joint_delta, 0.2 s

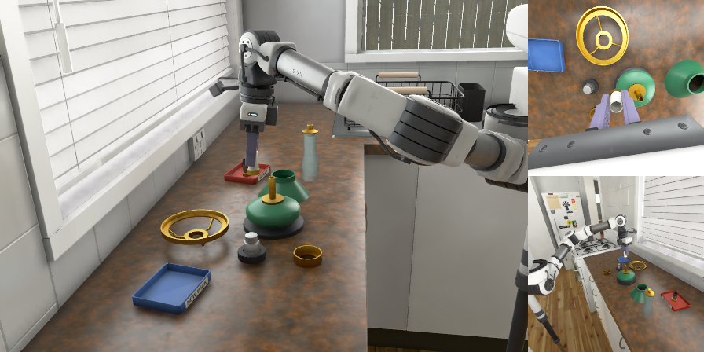R joints -54 111 74 90 74 100 135, 769 49 181, 12 2 -99, 9 -100 0, 20. Torso joints 581. Base. Camera 573 1006 513, 16 -92 -36, -99 -16 -4

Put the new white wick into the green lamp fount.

R515514475534471510479488 B500500500
